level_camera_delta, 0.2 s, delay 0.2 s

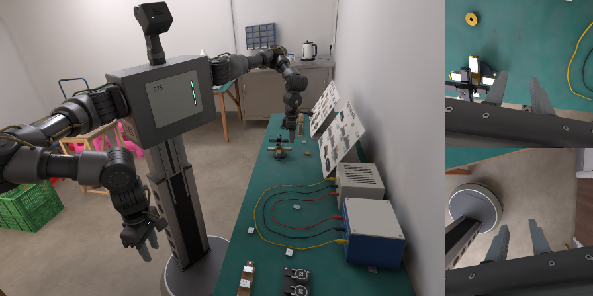R -281 563 502, 0 100 0, -27 0 -96, 33. L 281 607 1171, 0 100 0, -36 0 -93, 37. Base. Camera 780, -6 46 88, 99 13 0

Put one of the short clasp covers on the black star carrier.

R499500500500500500500 L506499395500509500500 B500500500
